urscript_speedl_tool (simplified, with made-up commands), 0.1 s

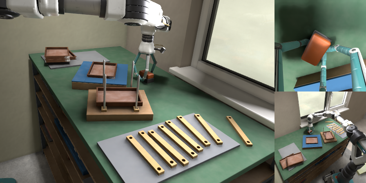R 74 479 1132, 0 100 0, -75 0 -66, 37, tips 0 -40 199, 7 16 194, -6 16 194. Base. Camera 1290, 4 44 90, 100 -8 0

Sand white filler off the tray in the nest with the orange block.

speedl(in_tool([0.000, 0.000, 0.000, 0.00, 0.00, 0.00]), a=5)
rq_move(223)
set_thumb([0.000, 0.000, 0.000])
set_index([0.010, -0.012, 0.000])
set_middle([-0.001, -0.012, -0.001])
set_base([0.000, 0.000, 0.00])
